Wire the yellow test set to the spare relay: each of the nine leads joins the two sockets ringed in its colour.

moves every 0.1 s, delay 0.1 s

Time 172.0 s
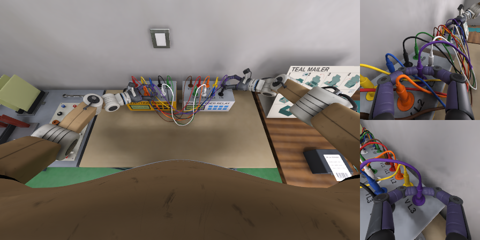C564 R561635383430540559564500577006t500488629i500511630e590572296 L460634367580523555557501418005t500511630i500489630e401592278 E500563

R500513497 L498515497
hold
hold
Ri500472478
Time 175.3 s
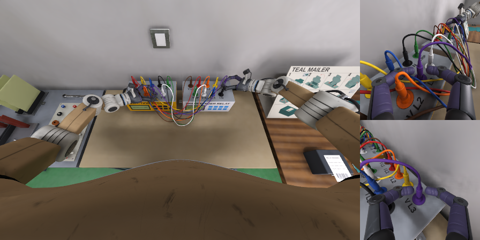C564 R561635382430541559565500576022t500480630i500518630e595573292 L460635365580524555557500418022t500520630i500481630e400592276 E500563

hold
L499497499
R500497496 L499495498i500499501
R502496495 L498489497
R504493494 L496480496i500500501
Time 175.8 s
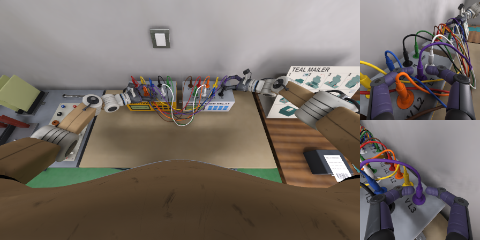C564 R561635382430541559565501576021t500481630i500519631e595573292 L460634365580524555557500418023t500519630i500480630e400592275 E500563

R507489490499501502500 L494464495500501502500
R511486486497503505500 L491447494500502504500i500501500
R516484480495507510500 L489437492499502507500
R520481475492511514500 L488433492498502509500i500502499
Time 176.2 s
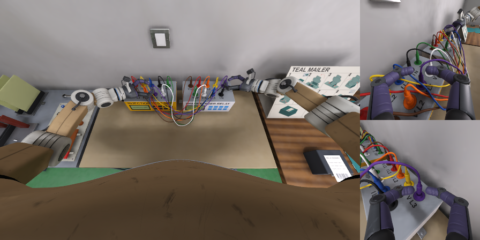C564 R564632379430540560566504575021t500481630i500519631e602574287 L457621364579527555556501417023t500519630i500480631e394592271 E500563

R521480467490515514500 L486443488498499510500
R520480458490518511500e531517434 L482461482498494510500
R516479449491519506500e527515426 L478482474497487509500
R512478442494519497500e523504426 L474503465497480506500
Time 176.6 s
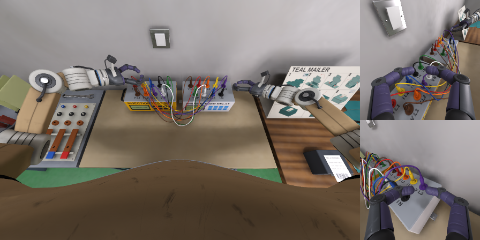C564 R571626370435536567576523561021t500481630i500519631e617580265 L452601361575538555557506418021t500519630i500481631e384586270 E500563

R505480441498517489500 L473519459497475502500
R499481443502514483500 L472527456497472499500
R495484450504510483500 L476527458497472497500
R495487458504507485500 L480524462496474496500
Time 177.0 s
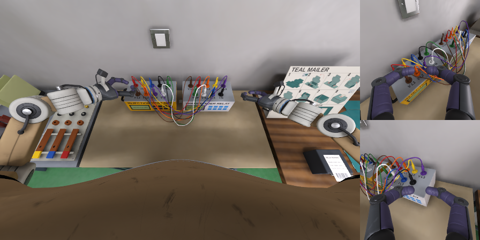C564 R577617345460546579592517536021t500481630i500519631e626578238 L440605345550546574581507442021t500519630i500482630e379592248 E500563

R496490468503505489500 L485518468496478497500
R497494480 L491510478498486498500
R498497490501501498500 L495504487499492499500
R499498496 L498500494
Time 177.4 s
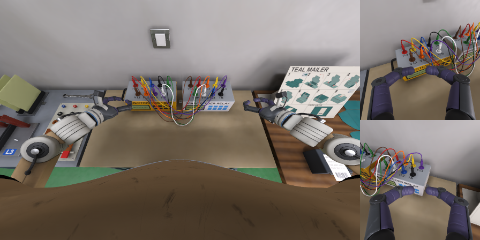C564 R575613332474548584596500530021t500481630i500519631e627575227 L433613333528548583595500468021t500519630i500482630e389599226 E500563

hold
R499499499
hold
hold
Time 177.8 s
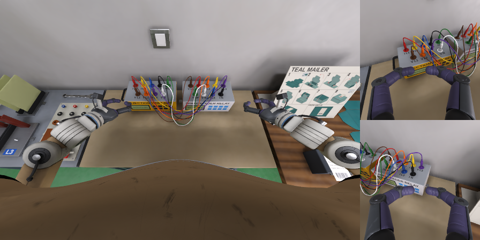C564 R575613331474548584596500529021t500481630i500519631e626575225 L432613331526548584596500470021t500519630i500482630e391599223 E500563

hold
hold
hold
R500499500
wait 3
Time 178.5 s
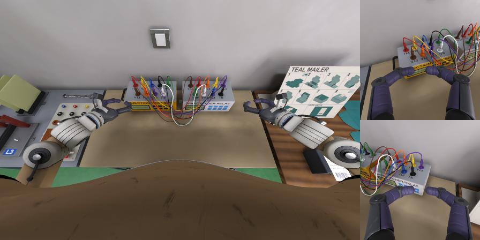C564 R575613332474548584596500529021t500481630i500519631e626575226 L432613332526548584596500470021t500519630i500482630e391599223 E500563

hold
hold
hold
hold
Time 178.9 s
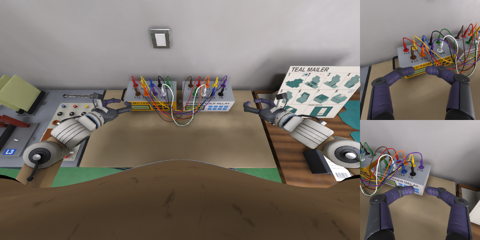C564 R575613331474548584596500529021t500481630i500519631e626575226 L432613332526548584596500470021t500519630i500482630e391599223 E500563

hold
hold
hold
hold
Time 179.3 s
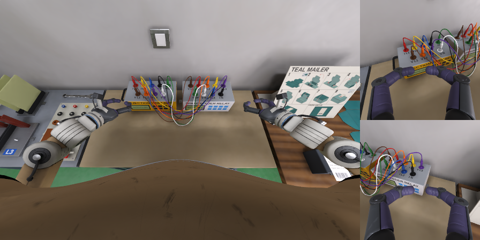C564 R575613331474548584596500529021t500481630i500519631e626575226 L432613332526548584596500470021t500519630i500482630e391599223 E500563

done
